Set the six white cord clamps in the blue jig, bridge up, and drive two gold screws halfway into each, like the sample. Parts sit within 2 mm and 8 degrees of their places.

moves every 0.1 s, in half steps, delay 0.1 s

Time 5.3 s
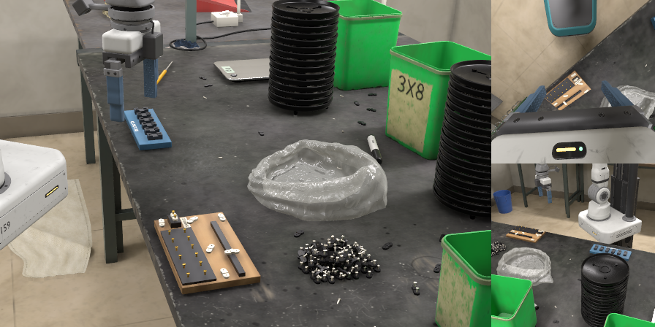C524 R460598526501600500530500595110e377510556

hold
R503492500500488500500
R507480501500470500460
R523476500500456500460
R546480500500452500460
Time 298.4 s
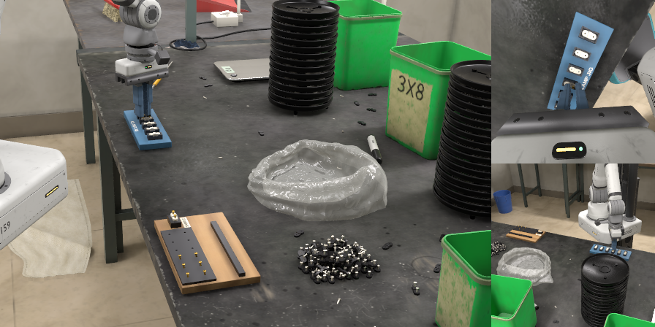C524 R447643637500600500427500432009e402519588

R500500500500492500500
R500498500500452500500
R500498500500408500500
R500500500502384501500
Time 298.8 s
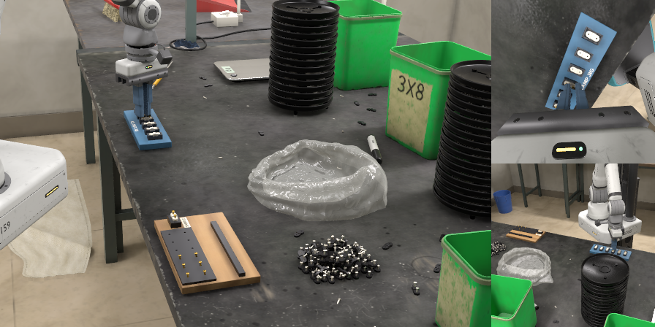C524 R447643637500600500445500416009e402519588

R500502500502380501500
R500502500500380500500
R500500500500384500500
R500500500500416500500
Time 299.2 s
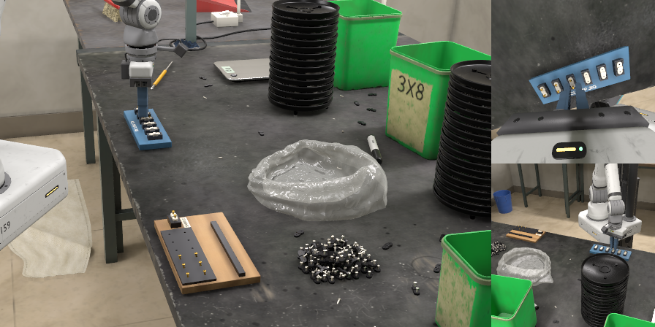C524 R447643637500600500529500404009e402520588

R501500498500454500500
R498500499500480500500
hold
hold
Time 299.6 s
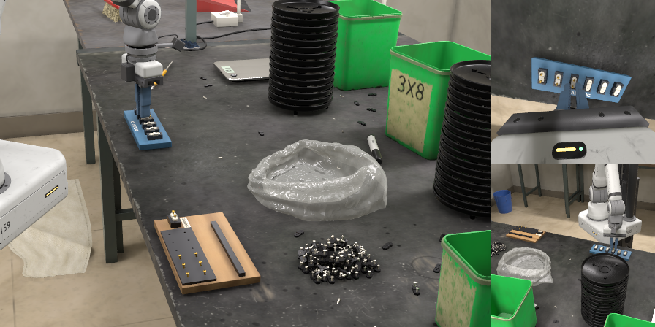C524 R447643637500600500557500418009e402519588

hold
R500500500500500500491
hold
hold
hold
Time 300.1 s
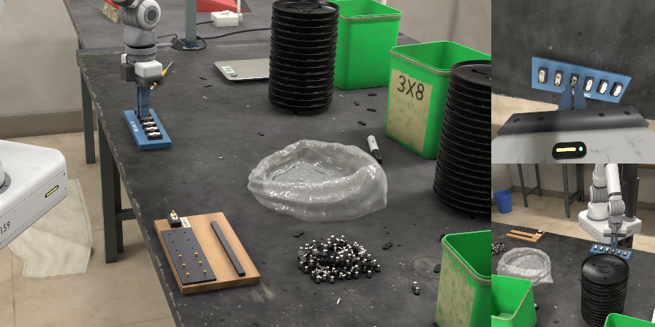C524 R447643637500600500557500418004e402519588

hold
R500502500
R500504500500526500500
R500504500500570500500
R500504500500602500500
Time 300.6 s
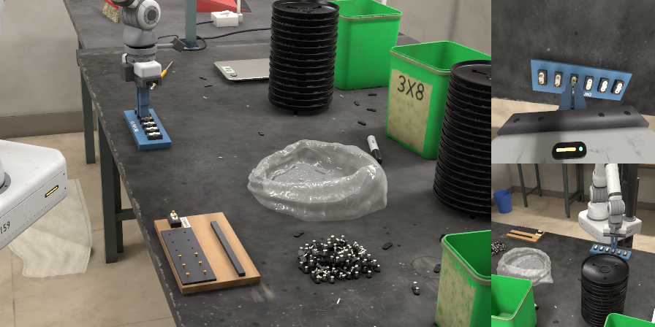C524 R447643637500600500538500407004e402519588

R500504500500614500500
R500504500500616500500
R500504500500616500500
R501504498500616500500
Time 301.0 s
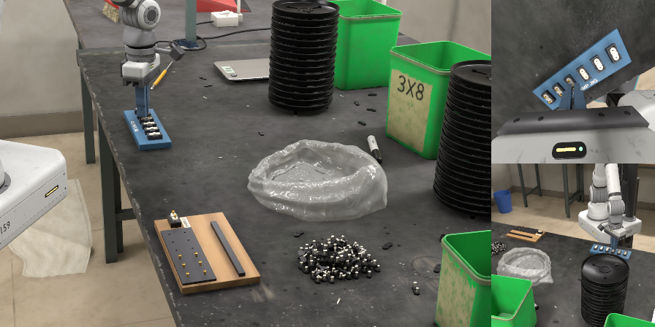C524 R447643637500600501457501410004e402519588

R501504498499616502500
R501504498499614502500
R500504500497614500500
R500504500498616499500
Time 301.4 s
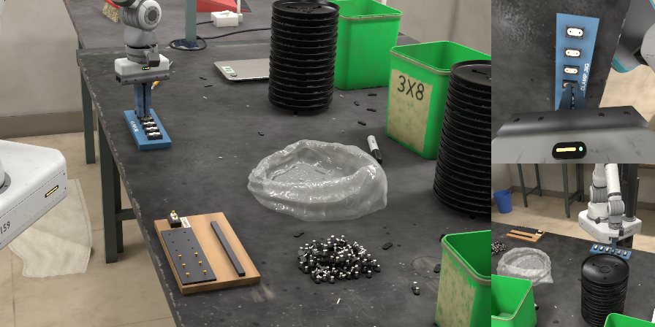C524 R447643637500600500404500470004e403520588

R498504499498616499500
R498504499500616500500
R498504499500616500500
R498504499500616500500
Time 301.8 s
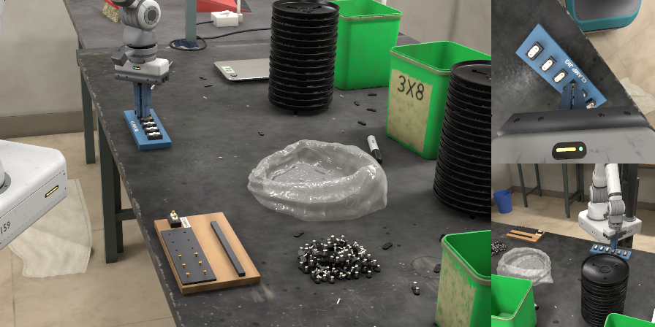C524 R447643637501600500414500551004e402520588

R498504499500616500500
R498504499500616500500
R500504500500614500500
R500504500499614502500
